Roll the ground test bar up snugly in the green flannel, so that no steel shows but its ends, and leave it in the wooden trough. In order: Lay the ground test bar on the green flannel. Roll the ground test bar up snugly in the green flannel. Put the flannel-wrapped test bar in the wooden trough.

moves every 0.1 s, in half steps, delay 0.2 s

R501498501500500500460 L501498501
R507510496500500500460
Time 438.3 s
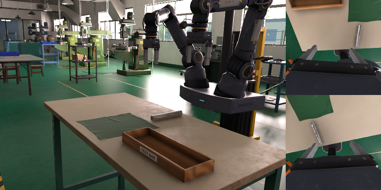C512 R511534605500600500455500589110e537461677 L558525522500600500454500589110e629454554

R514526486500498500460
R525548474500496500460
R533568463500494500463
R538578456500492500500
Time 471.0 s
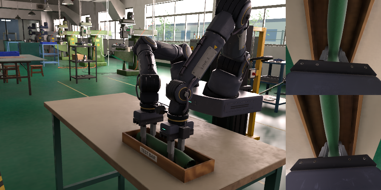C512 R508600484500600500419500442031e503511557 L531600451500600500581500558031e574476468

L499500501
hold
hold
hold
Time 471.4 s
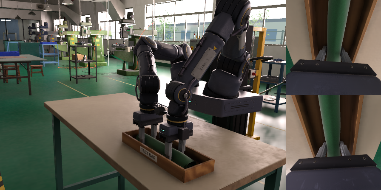C512 R508601484500600500419500442049e503512556 L531601451500600500581500558049e573477468

hold
hold
hold
R500496506
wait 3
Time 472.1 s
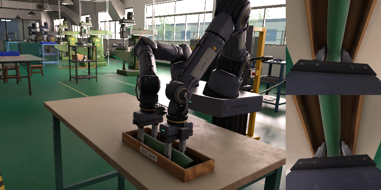C512 R508601484500600500419500441050e503511557 L531601451500600500581500558049e573477468

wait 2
R500478503 L503478503
R500454503e496480507 L503456503
R504426504e492464515 L501426504
R507412507500500500540 L504410507500500500540
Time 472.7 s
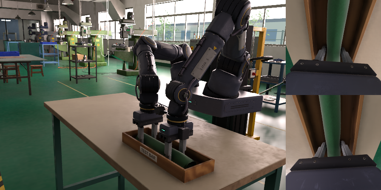C512 R508599484500600500419500441050e503511557 L531599451500600500581500558050e574477468

R510400510500502500540 L511400509500498500540
R517404515500500500540 L518404513500500500540
R522412518500500500540 L521412516500500500540
R525426518500500500540 L522424520500500500538
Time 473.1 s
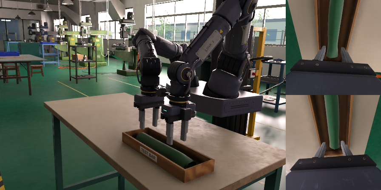C512 R509582485500600500419500442050e502500560 L532582452500600500581500559058e582466474

R521442516500500500540 L519442518
R515458513500500500529 L515458513
R508478509 L510478507
hold
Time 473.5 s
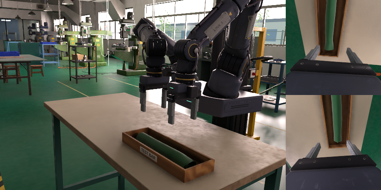C512 R513566488500600499419499442096e503489564 L536566455499600499581501558098e591456482

R501498504
L500498503
hold
hold
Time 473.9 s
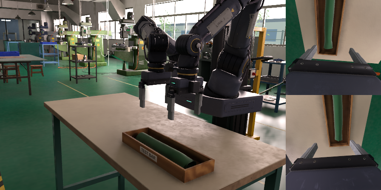C512 R514563489500600500419500442110e503487565 L538563456499600500581501558110e592455484

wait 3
L500498503
L498498504
hold
hold
L503498503
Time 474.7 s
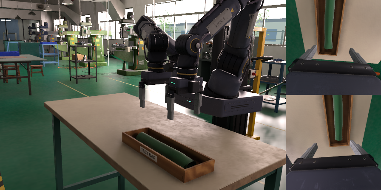C512 R514563489500600500419500442110e503487565 L537563456500600500581500558110e592455484

hold
hold
hold
hold
hold
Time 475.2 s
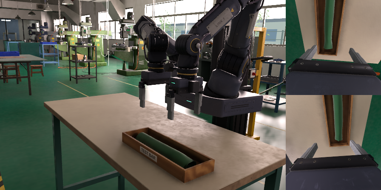C512 R514563489500600500419500442110e503487565 L537563456500600500581500558110e592455484

hold
hold
hold
hold
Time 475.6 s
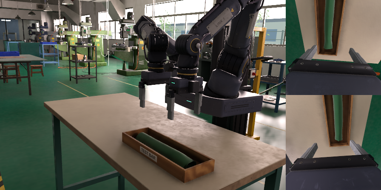C512 R514563489500600500419500442110e503487565 L537563456500600500581500558110e592455484

done
